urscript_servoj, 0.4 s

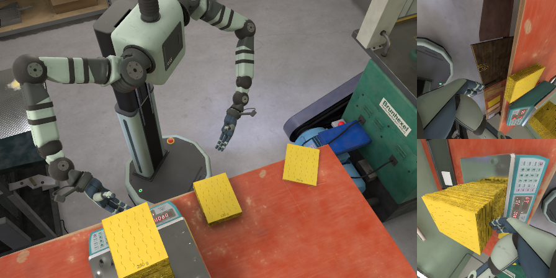R joints 44 141 75 114 -29 -30 91, 248 -586 351, 99 3 14, 14 0 -99, 81, tips 13 -22 97, 18 99 98, 3 101 99, -11 101 96. L joints 56 31 72 90 6 -17 45, 366 -76 76, -7 -98 19, 2 19 98, 81, tips 13 19 99, 17 -96 101, 3 -98 101, -11 -98 98. Torso joints 839. Camera 666 -886 1352, -23 51 -83, 91 41 0
servoj([0.7745, 2.4666, 1.3140, 1.9875, -0.5139, -0.5200, 1.5921]) # right
rq_move(0) # right
set_thumb([0.013, -0.022, 0.097]) # right
set_index([0.018, 0.099, 0.098]) # right
set_middle([0.003, 0.101, 0.099]) # right
set_ring([-0.011, 0.101, 0.096]) # right
servoj([0.9703, 0.5351, 1.2542, 1.5744, 0.1122, -0.2925, 0.7845]) # left
rq_move(0) # left
set_thumb([0.013, 0.019, 0.099]) # left
set_index([0.017, -0.096, 0.101]) # left
set_middle([0.003, -0.098, 0.101]) # left
set_ring([-0.011, -0.098, 0.098]) # left
set_torso([0.839])

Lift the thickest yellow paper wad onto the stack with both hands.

servoj([1.0520, 2.5247, 1.3744, 2.0067, -0.1447, -0.5386, 1.4667]) # right
set_thumb([0.012, -0.022, 0.097]) # right
set_index([0.017, 0.100, 0.097]) # right
set_middle([0.003, 0.100, 0.099]) # right
servoj([0.9703, 0.5346, 1.2543, 1.5736, 0.1121, -0.2929, 0.7846]) # left
set_thumb([0.014, 0.019, 0.098]) # left
set_index([0.018, -0.099, 0.099]) # left
